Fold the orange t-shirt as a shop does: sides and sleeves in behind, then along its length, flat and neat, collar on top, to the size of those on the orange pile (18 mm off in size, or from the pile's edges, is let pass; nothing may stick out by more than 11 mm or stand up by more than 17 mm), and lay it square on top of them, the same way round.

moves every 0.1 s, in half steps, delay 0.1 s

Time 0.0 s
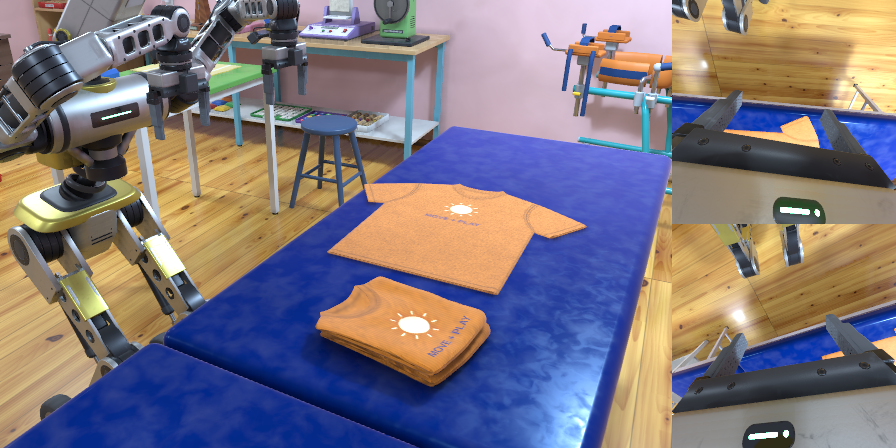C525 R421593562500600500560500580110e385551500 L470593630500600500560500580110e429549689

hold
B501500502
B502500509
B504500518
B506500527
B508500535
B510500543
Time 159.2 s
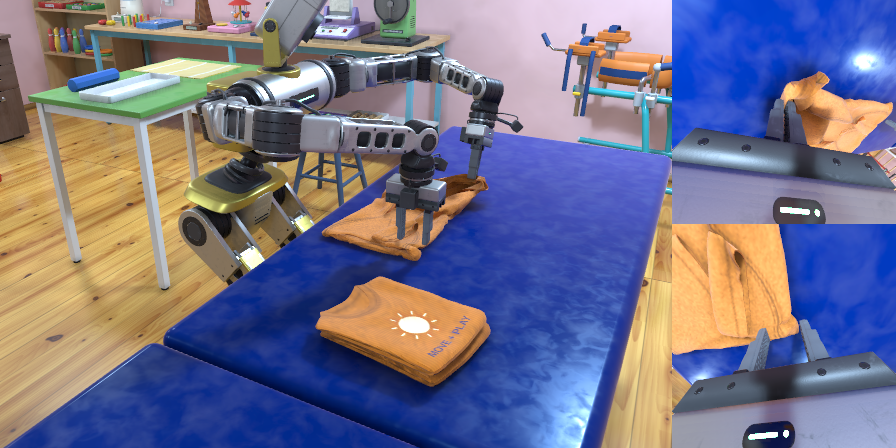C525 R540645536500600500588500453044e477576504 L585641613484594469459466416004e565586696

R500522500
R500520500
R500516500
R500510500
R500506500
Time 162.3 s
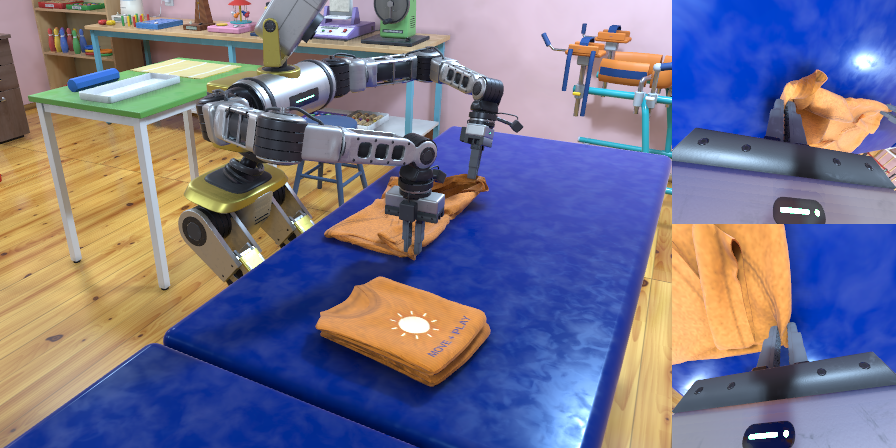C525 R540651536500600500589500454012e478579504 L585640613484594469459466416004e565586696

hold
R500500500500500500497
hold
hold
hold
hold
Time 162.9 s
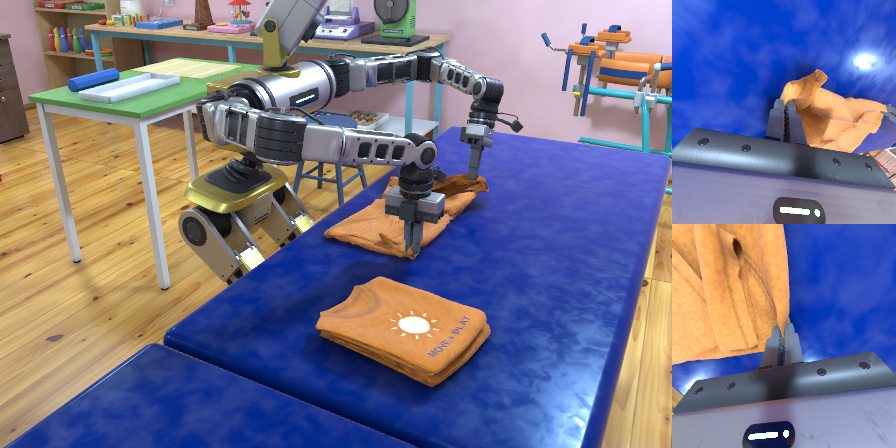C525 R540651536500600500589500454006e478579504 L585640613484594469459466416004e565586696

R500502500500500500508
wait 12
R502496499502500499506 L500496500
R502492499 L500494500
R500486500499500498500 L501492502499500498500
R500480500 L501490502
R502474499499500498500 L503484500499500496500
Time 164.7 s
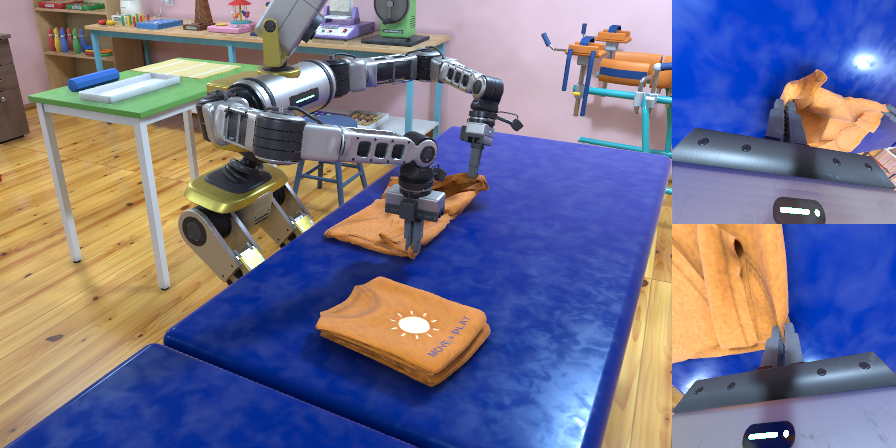C525 R540649536501600500589499454005e477577504 L585639613485594469459465416004e564586696

R502472499499500498500 L502480499499500496500
R502466499498500497500 L503476500498500497500
R502460499498500497500 L503474500497500495500e496486505
R500454497498500494500 L503468500495500493500
R502448496496500491500e484470499 L504464499494500492500
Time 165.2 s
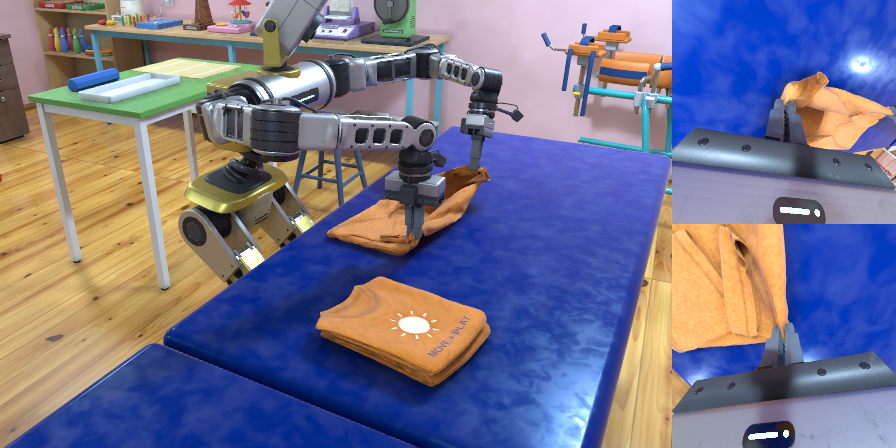C525 R540640535503600498589496454005e475573504 L586633613489594467457466416004e563583698

R504444495495500489500e483466500 L504458499493500490500
R505444497494500487500 L504456499492500489500
R505442494494500487500 L503452500493500490500
R505440494494500487500 L504450502493500490500
R505440494494500487500 L504450499493500490500
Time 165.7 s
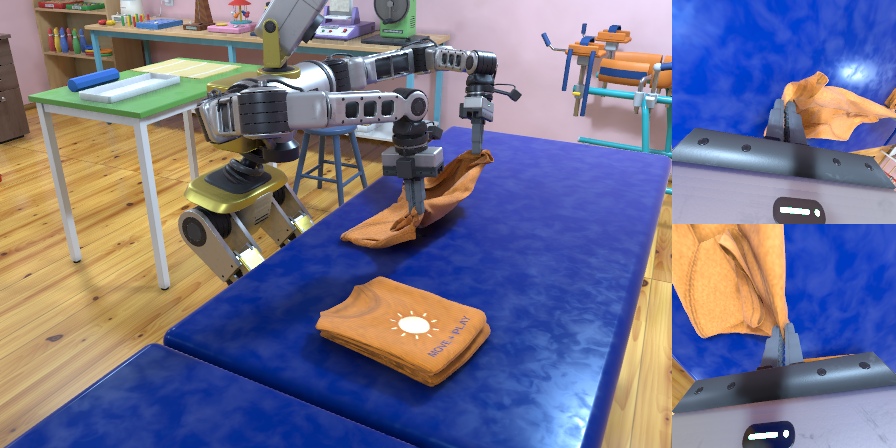C525 R541625534514599493588484454005e470565503 L587621613497592461454464419004e561581701

R507440493494500487500 L504450499492500489500
R507442493494500487500 L506448501490502490500
R510442493494500487500 L506448501490502490500
R513440494492500486500 L509446499492500489500e493482507
R516440491492500486500 L512446496492500486500
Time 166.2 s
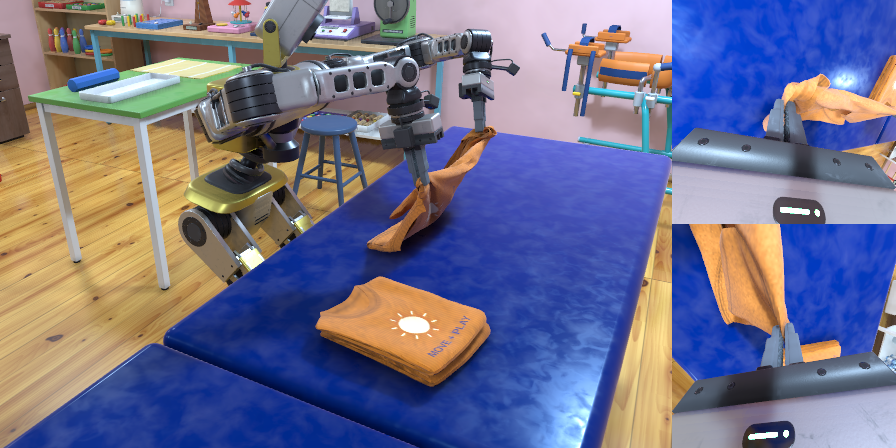C525 R544609532525596487585471456005e467559504 L588608613506589454450463422004e560578703

R517440490492500486500 L517444493490502485500
R521440488492500486500 L519444492490502485500
R522438487491500484500 L522440489490500485500
R524440485491500484500e495476511 L524440488491500487500
R525442487492500486500e496476512 L524442488491502487500
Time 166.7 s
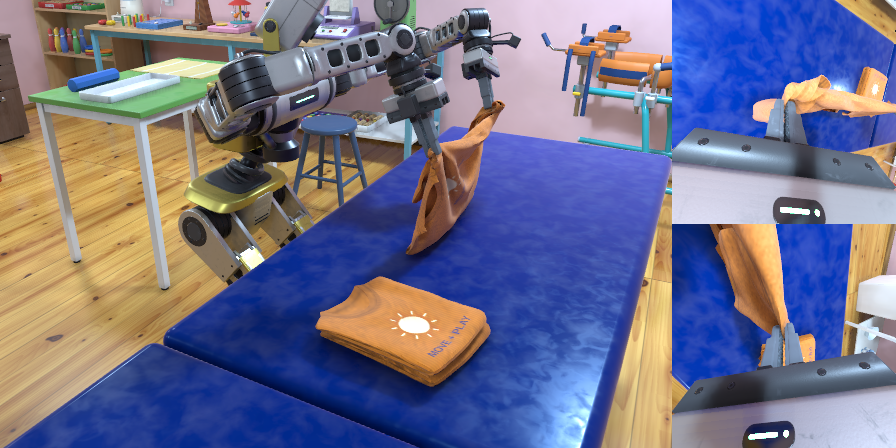C525 R549593529538590480580457458005e465554506 L593592611517583446445463426004e560575702

R527442486492500486500 L526444489490502485500
R528444485491500484500 L526444489490500485500
R527446483493500483500 L525446487491500487500
R527448486494500485500 L527450486491500487500
R528450485494500487500 L527452486494500487500e504480485
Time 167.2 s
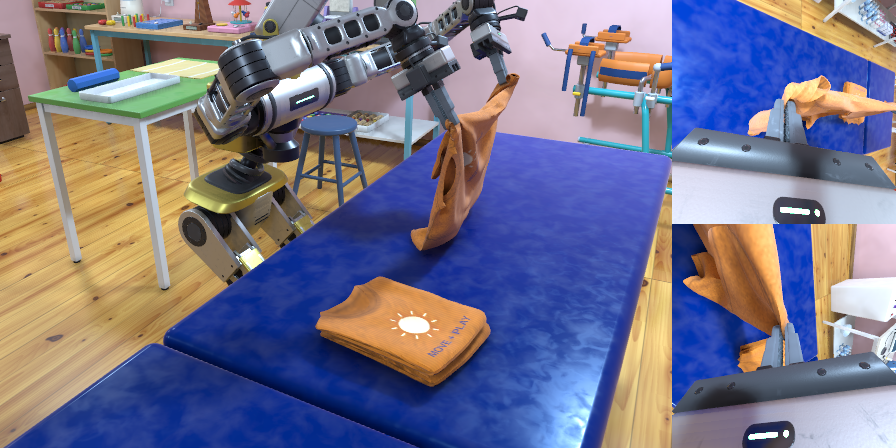C525 R556578525550583474573444462005e466550509 L600577608526575439439464429004e561571698

R528454485493500490500 L528454488495500489500
R530456484496500491500 L530454486496500491500
R532456482496500491500 L531456485494500492500
R533456481496500491500 L533458484496500491500
R534456483495500489500 L534458483496500491500
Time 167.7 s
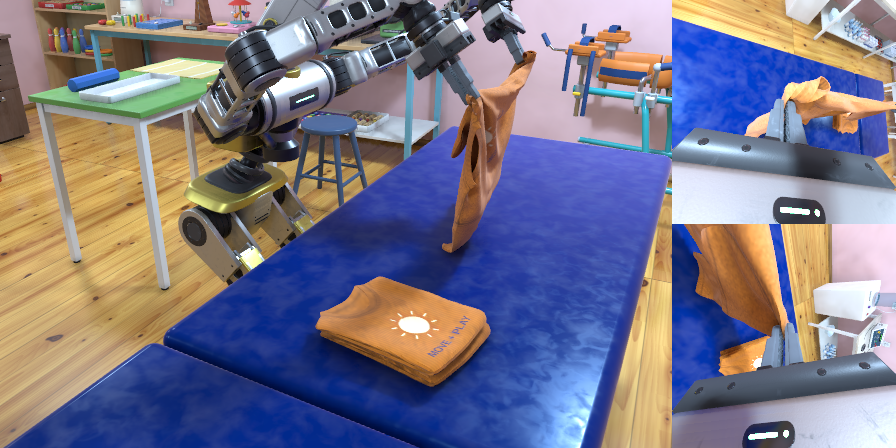C525 R564565521557577471568436465005e470547513 L608565604532569436436466431004e563566692

R536458482495500489500 L534458483496500491500
R536462482494500492500 L534462483494500492500
R534466483494500492500 L534466483494500492500
R531470485496500491500 L530470484496500491500
R528474488497500492500 L527474486497498492500
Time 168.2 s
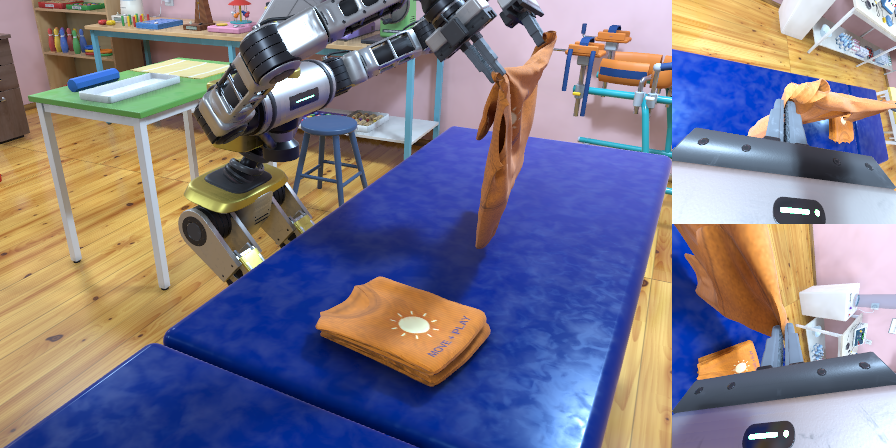C525 R573555516563571467563429468005e475545517 L617555599537564433433468433004e565563684

R524478488497500495500 L524478488495498493500
R520484491497500495500 L520482491497500495500
R516488491 L516486491499500496500
R513490494499500496500 L510490493e497488490
L505494497499500498500
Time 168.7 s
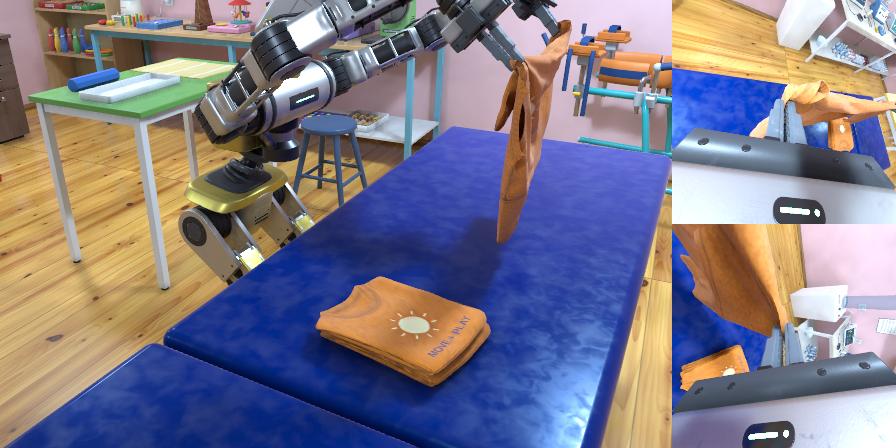C525 R579551513566567466560426469005e479545520 L622550596540561432432470433004e565560679

hold
hold
hold
hold
hold
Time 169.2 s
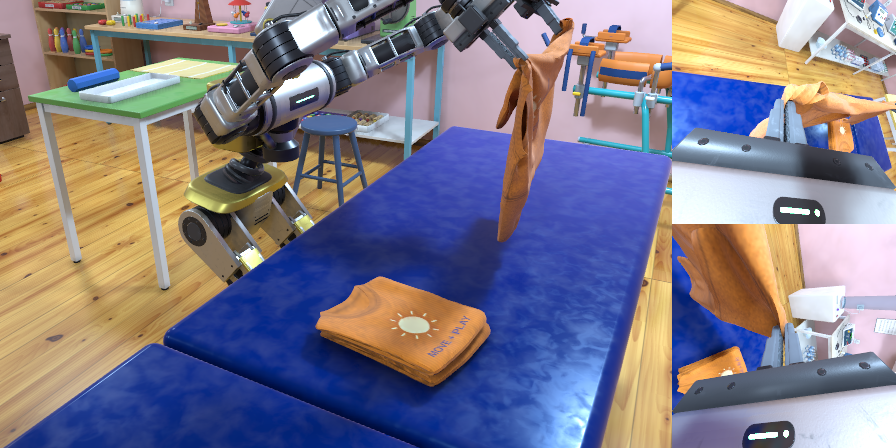C525 R579550513566567466559425469005e479545520 L622550596540561431432470433004e565560679

hold
hold
hold
hold
hold
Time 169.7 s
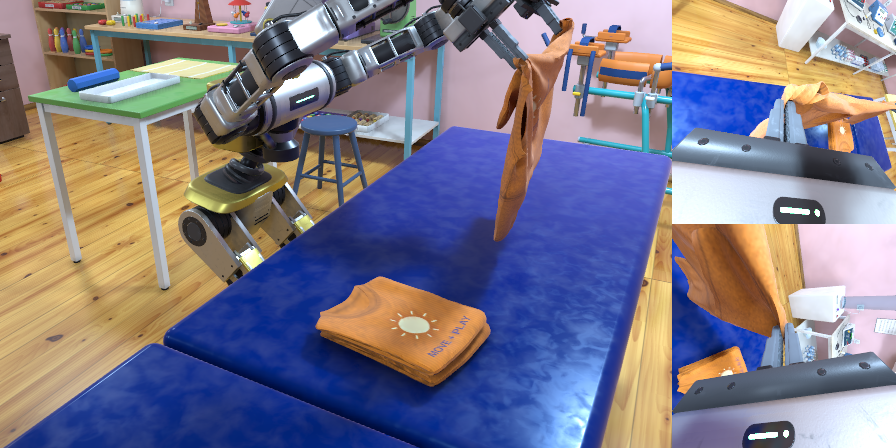C525 R579550513566567466559425469005e479545520 L622550596540561431432470433004e565560679

hold
hold
hold
hold
hold
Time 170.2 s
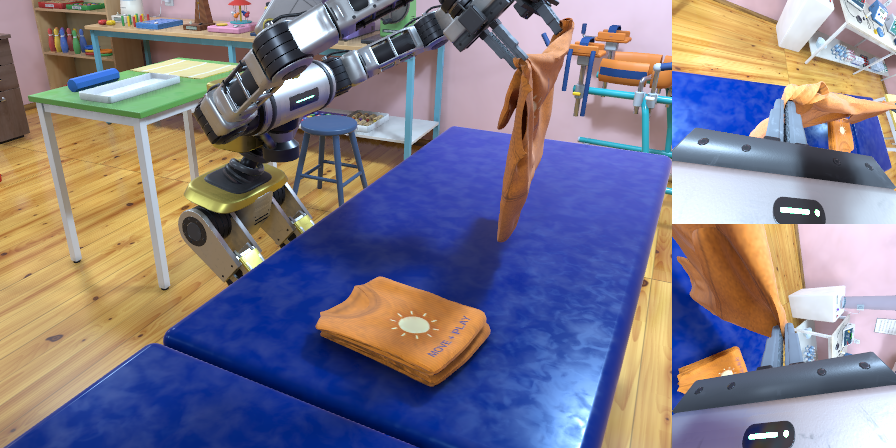C525 R579550513566567466559425469005e479545520 L622550596540561431432470433004e565560679

hold
R500502500 L501504502
R497508500500500503500 L500508503501500502500
R496514498 L498512504
R493518500501500502500 L495516503501500502500
R491522501502500503500 L493522507502500503500
